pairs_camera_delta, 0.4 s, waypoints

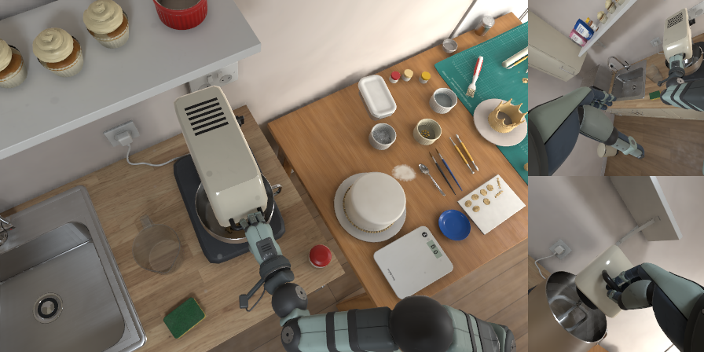R -36 113 925, -27 -27 92, -27 -90 -35, 0, tips 13 42 101, 20 51 107, 3 45 104, -11 51 103. L 138 309 458, -4 36 93, 96 28 -7, 81, tips 13 10 103, 18 -89 104, 3 -89 105, -11 -90 102. Camera 2094, 4 -36 -93

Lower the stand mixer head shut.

R: position x=+2 y=+3 z=-6 rotation rx=+0.4 ry=+0.0 rz=-0.1 thumb thumb_x=+0 thumb_y=-1 thumb_z=-1 index index_x=-2 index_y=-1 index_z=-2 middle middle_x=-1 middle_y=+1 middle_z=-1 ring ring_x=+0 ring_y=+0 ring_z=-1 | L: position x=+1 y=+2 z=-1 rotation rx=+0.2 ry=+0.0 rz=+0.0
